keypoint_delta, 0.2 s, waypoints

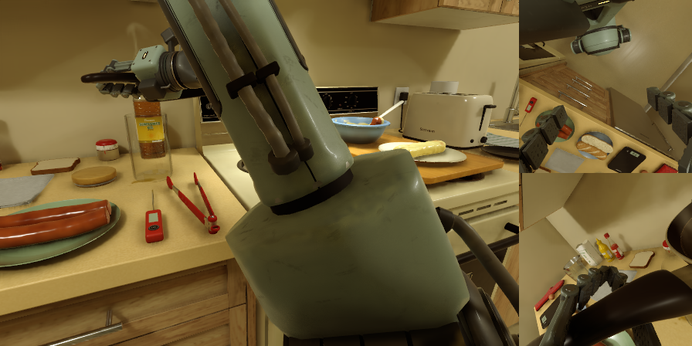R -308 18 585, -93 14 33, 32 72 61, 30. L -244 -107 -1, 0 100 0, -38 0 -93, 116. Camera 253, 0 33 94, 100 0 0

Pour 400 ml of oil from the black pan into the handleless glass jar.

R506499505498515484494501483 L501500498499500501499500501
